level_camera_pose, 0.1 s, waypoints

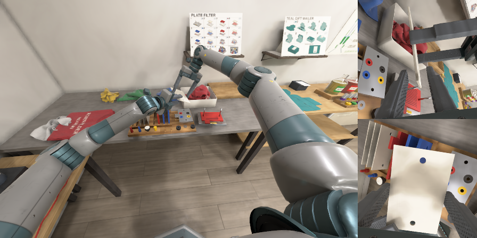R 11 390 695, -44 89 -12, 84 46 28, 99. L -2 382 619, 52 35 78, 44 -89 11, 34. Base. Head -18 41. Camera 612, 0 66 75, 100 0 0
R503597424456589488584546528099 L499595405552535578544411511034 B500500500 E500500

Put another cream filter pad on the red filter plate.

R503597424456589489585545529089 L494593397552536578544411511034 B499500501 E502500
